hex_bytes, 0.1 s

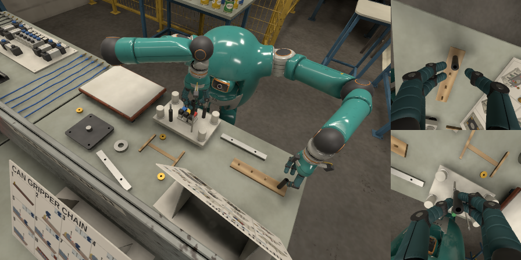R 43 557 561, -1 100 0, -100 -1 2, 8, tips 0 -12 145, 12 12 146, -12 13 146. L 404 656 316, 1 100 0, -29 0 -96, 34, tips 0 26 146, 12 -25 147, -12 -25 146. Base. Camera 765, 7 79 61, 100 -8 0

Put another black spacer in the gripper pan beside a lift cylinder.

80B7EA80D800800800FFF800800800800800800800800800800800800800800800BA0800800800800800800800800800800800800
